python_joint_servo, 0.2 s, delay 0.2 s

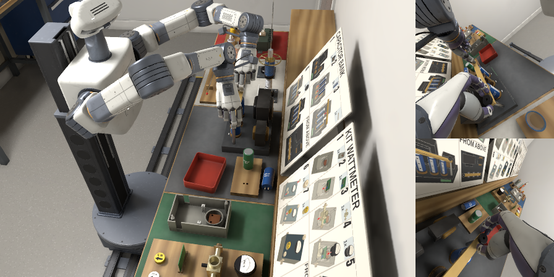R joints 129 9 -120 93 105 -99 139, 524 -83 145, 0 0 -100, 34 -94 0, 28, tips 15 25 125, 23 68 126, 6 68 126, -10 40 66, -22 39 60. L joints 99 44 -83 92 123 -76 -44, 524 119 145, 0 0 -100, 5 100 0, 28, tips 15 -25 124, 23 -68 125, 6 -69 125, -10 -41 66, -21 -39 60. Torso joints 546. Base. Camera 673 -1025 986, -18 70 -69, 98 19 -7
right.servo_j([2.260, 0.162, -2.094, 1.629, 1.840, -1.721, 2.426])
right.gripper.move(0.028)
right.move_thumb(0.015, 0.025, 0.125)
right.move_index(0.023, 0.068, 0.126)
right.move_middle(0.006, 0.068, 0.126)
right.move_ring(-0.010, 0.040, 0.066)
right.move_little(-0.022, 0.039, 0.060)
left.servo_j([1.725, 0.764, -1.455, 1.601, 2.141, -1.319, -0.775])
left.gripper.move(0.028)
left.move_thumb(0.015, -0.025, 0.124)
left.move_index(0.023, -0.068, 0.125)
left.move_middle(0.006, -0.069, 0.125)
left.move_ring(-0.010, -0.041, 0.066)
left.move_little(-0.021, -0.039, 0.060)
torso.move(0.546)
base.move(0.000, 0.000, 0.000)

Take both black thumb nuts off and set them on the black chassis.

right.servo_j([2.260, 0.170, -2.090, 1.638, 1.830, -1.713, 2.402])
right.gripper.move(0.013)
right.move_thumb(0.015, 0.031, 0.124)
right.move_index(0.023, 0.060, 0.126)
right.move_middle(0.006, 0.061, 0.126)
right.move_little(-0.021, 0.039, 0.060)
left.servo_j([1.727, 0.772, -1.459, 1.613, 2.132, -1.304, -0.748])
left.gripper.move(0.019)
left.move_thumb(0.015, -0.026, 0.124)
left.move_index(0.023, -0.060, 0.125)
left.move_middle(0.006, -0.060, 0.125)
